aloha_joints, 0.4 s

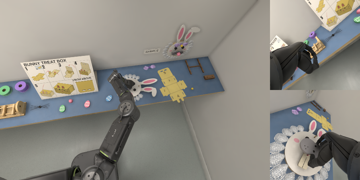R joints 90 43 -120 61 69 -79 125, 593 -459 57, 7 -1 -100, -13 -99 0, 22, tips 13 15 91, 14 62 91, 5 38 53, -9 36 47, -18 35 43. L joints 107 100 -113 137 57 -59 45, 394 349 151, 0 0 -100, -100 0 0, 0, tips 14 -34 90, 17 -43 92, 6 -37 57, -8 -35 51, -18 -34 46. Torso joints 763. Base. Camera 145 -347 1019, 38 -15 -91, -22 -97 7
[1.859, 1.745, -1.974, 2.395, 1.002, -1.033, 0.793, 0.00, 0.014, -0.034, 0.090, 0.017, -0.043, 0.092, 0.006, -0.037, 0.057, -0.008, -0.035, 0.051, -0.018, -0.034, 0.046, 1.578, 0.746, -2.089, 1.066, 1.209, -1.387, 2.188, 0.27, 0.013, 0.015, 0.091, 0.014, 0.062, 0.091, 0.005, 0.038, 0.053, -0.009, 0.036, 0.047, -0.018, 0.035, 0.043, 0.763, 0.000, 0.000, 0.000]

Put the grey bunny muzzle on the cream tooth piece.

[1.858, 1.745, -1.976, 2.395, 0.999, -1.031, 0.794, 0.00, 0.015, -0.036, 0.089, 0.017, -0.042, 0.090, 0.006, -0.037, 0.056, -0.009, -0.035, 0.050, -0.018, -0.034, 0.045, 1.567, 0.731, -2.123, 1.047, 1.225, -1.348, 2.209, 0.09, 0.013, 0.024, 0.089, 0.015, 0.053, 0.088, 0.005, 0.038, 0.053, -0.009, 0.036, 0.047, -0.018, 0.035, 0.042, 0.763, 0.000, 0.000, 0.000]
